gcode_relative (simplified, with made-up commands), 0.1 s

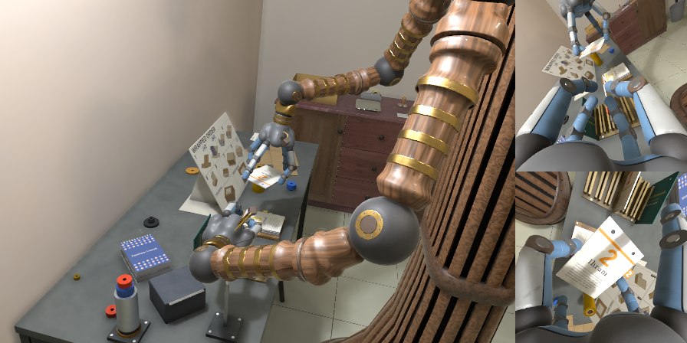R 496 -192 217, 14 21 -97, 92 -38 5, 101, tips 0 -60 179, 129 0 170, 0 61 179, -129 0 170. L 508 96 202, 1 -97 -23, -98 -6 20, 26, tips 0 23 179, 22 0 179, 0 -22 179, -22 0 178. Base. Camera 263 1052 878, 19 -87 -46, -97 -25 7

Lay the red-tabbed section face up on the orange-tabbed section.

T1 G91 G1 X-0.5 Y-0.4 Z-17.4 A-0.1 B0.9 C-11.1 S86.5
T2 G91 G1 X4.7 Y7.7 Z-8.1 A3.3 B-6.2 C-3.5 S25.8
